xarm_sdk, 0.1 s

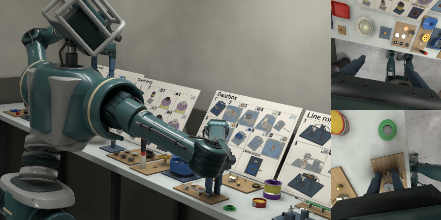R 369 -323 820, 0 0 -100, -100 -2 0, 28. L 330 276 1131, 0 0 -100, 0 -100 0, 110. Base. Camera -811 -1435 1416, 64 74 -20, 76 -64 5
right.set_servo_cartesian([369.1, -323.0, 820.2, -179.9, 0.1, -88.6])
right.set_gripper_position(219)
left.set_servo_cartesian([330.4, 275.7, 1131.3, 180.0, 0.0, 0.0])
left.set_gripper_position(850)
base.move(0.0, 0.0, 0.0)

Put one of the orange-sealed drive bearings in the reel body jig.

right.set_gripper_position(72)
